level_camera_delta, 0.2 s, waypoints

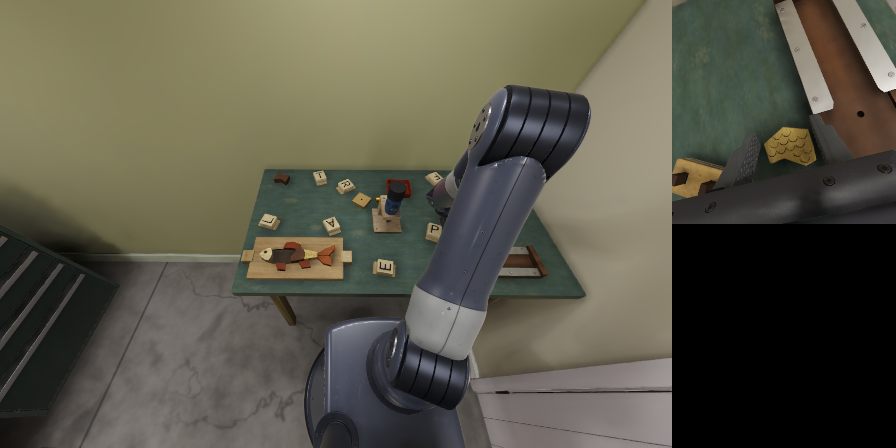R 417 638 417, 60 80 -2, -5 0 -100, 57. Base. Camera 673, 0 81 58, 100 0 0

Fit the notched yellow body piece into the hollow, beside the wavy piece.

R500502503500500500500
